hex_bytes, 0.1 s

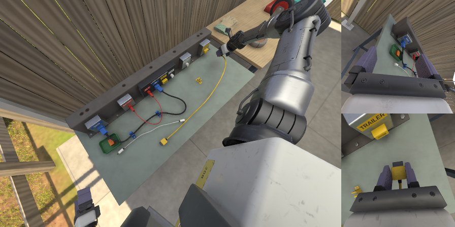R 364 611 714, -22 86 45, 90 0 45, 33. L -361 557 -151, -52 24 82, 49 -70 52, 94. Base. Head -57 69. Camera 717, 0 93 36, 100 0 0

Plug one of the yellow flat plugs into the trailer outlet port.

8137E58518378BE7A0FCF800800800800800800000800800800800800
